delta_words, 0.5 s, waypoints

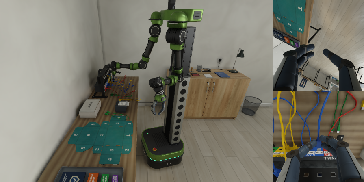R -295 763 1751, -10 99 1, 3 1 -100, 7, tips 0 -12 145, 12 10 147, -12 13 147. L 153 685 944, -24 88 -41, 93 33 17, 22, tips 0 20 146, 12 -19 147, -12 -19 147. Base. Camera 1706, 0 46 89, 100 1 0

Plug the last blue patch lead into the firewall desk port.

R left 34 down 76 tipnear 1 ccw 1 close 7t500508497i500493497m500492497 L right 0 close 1t500500500i500500500m500500500 B500500500
